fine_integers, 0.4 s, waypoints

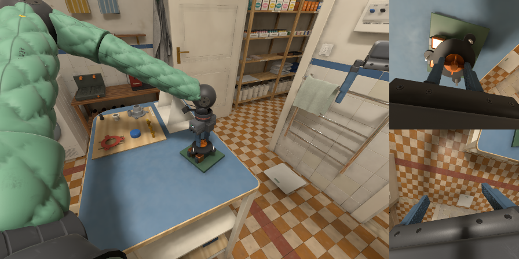R 597 -189 1215, 0 0 -100, 24 97 0, 110. L 614 232 938, 0 0 -100, 94 -35 0, 40. Base. Head 26 36. Camera 139 38 1373, 73 35 -59, 44 -90 0
59706,-18911,121496,-3834,-31155,40,11000,61443,23209,93828,25798,17904,38,3980,0,0,0,4514,6206

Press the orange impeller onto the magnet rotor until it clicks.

59742,-18921,121481,-3832,-31144,39,11000,61415,23202,92846,25813,17913,-1,3180,-4,-1,1,4521,6206
